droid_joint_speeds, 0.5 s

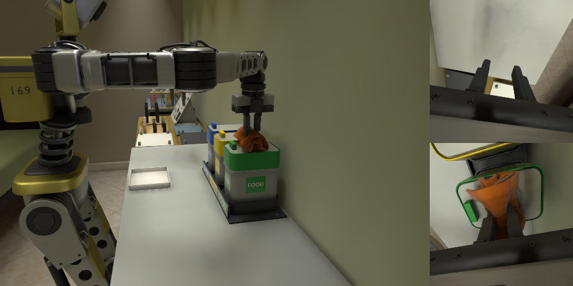R joints 91 29 -89 77 -89 91 -39, 527 -148 231, 0 0 -100, 100 -5 0, 17. L joints 83 78 -75 102 90 -98 111, 399 413 252, 0 0 -100, -100 5 0, 38. Torso joints 452. Base. Camera 194 -959 457, 25 93 -27, 96 -26 0

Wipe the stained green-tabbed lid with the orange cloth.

[-0.05, 0.00, -0.02, 0.00, -0.03, -0.05, 0.00, 0.91, 0.00, -0.01, 0.00, -0.01, 0.00, 0.00, 0.00, 0.66, 0.000, 0.000, 0.000, 0.000]
